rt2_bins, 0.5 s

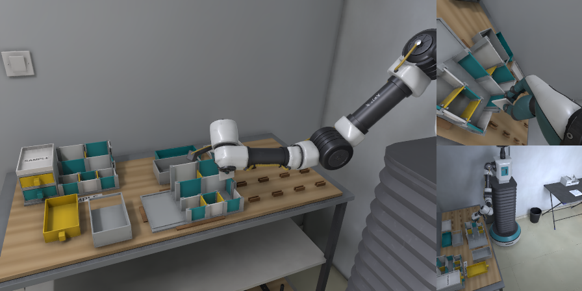R 440 -440 150, -38 -5 -92, 4 -100 4, 0, tips 15 39 124, 25 52 126, 7 54 125, -10 42 56, -22 42 51. Base. Camera 797 409 692, -32 -84 -44, -94 35 3

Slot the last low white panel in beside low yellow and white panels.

0 129 129 123 127 128 128 255 128 128 128 128 128 128 128 128 128 128 128 128 128 128 128 128 128 128
